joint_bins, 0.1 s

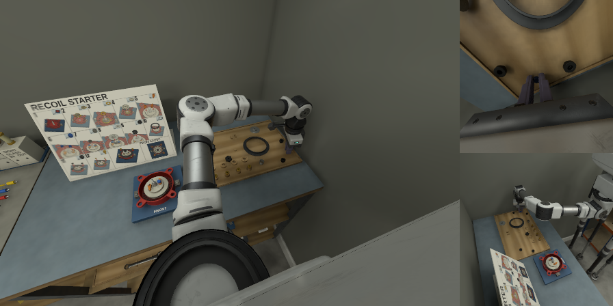R joints 3 98 101 90 80 73 -163, 617 -428 23, -3 -10 -99, 95 -30 0, 11. Torso joints 644. Base. Camera 243 -25 572, 61 -21 -76, -32 -95 0

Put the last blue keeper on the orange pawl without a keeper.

128 130 127 128 126 129 128 0 128 128 128 128
